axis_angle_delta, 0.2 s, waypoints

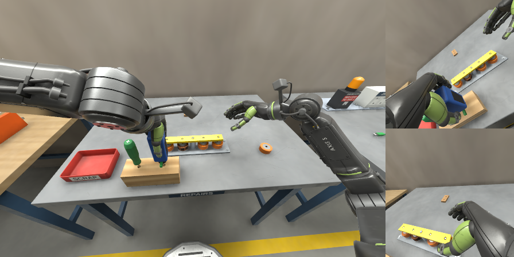R 498 -182 157, 1 75 -67, 100 -1 0, 73, tips 15 3 125, 21 91 126, 4 91 125, -12 92 122, -28 93 108. L 369 69 185, 0 1 -100, -100 0 0, 60, tips 15 -10 124, 21 -85 126, 4 -85 125, -12 -83 122, -27 -82 111. Base. Head -4 41. Camera 106 -7 462, 76 -5 -65, -7 -100 0

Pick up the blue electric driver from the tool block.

right position: 0.0 0.0 0.0; rotation: 0.65 -0.49 0.58 0.8; gripper: 7.3; thumb: 0.0 0.0 0.0; index: 0.0 -0.1 0.0; middle: 0.0 0.0 0.0; ring: 0.0 -0.1 0.0; little: 0.0 0.0 0.0
left position: 0.0 0.0 -0.2; gripper: 5.2; thumb: 0.0 -0.4 0.0; index: 0.0 0.3 0.0; middle: 0.0 0.5 0.0; ring: 0.0 0.5 0.0; little: -0.1 -0.4 -0.2
base: 0.0 0.0 0.0
head: 0.5 0.0
